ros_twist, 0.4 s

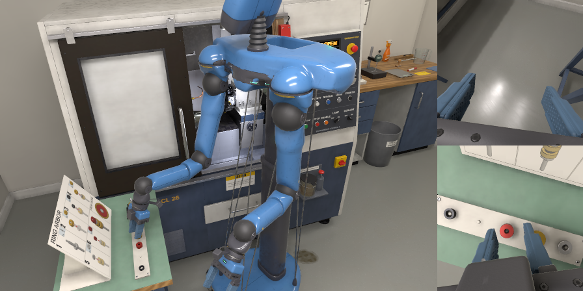R 592 -138 86, 36 4 -93, 11 -99 1, 38. L 495 325 126, 68 15 -72, -1 -98 -21, 94. Base. Camera 821 856 1068, -49 -70 -52, -81 59 -5

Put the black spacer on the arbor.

right_twist: {linear: {x: 0.066, y: 0.227, z: -0.048}, angular: {x: 0.01, y: -0.01, z: 0.42}}
right_gripper: {position: 0.038}
left_twist: {linear: {x: 0.000, y: 0.000, z: 0.000}, angular: {x: 0.00, y: 0.00, z: 0.00}}
left_gripper: {position: 0.094}
cmd_vel: {linear: {x: 0.000, y: 0.000}, angular: {z: 0.000}}
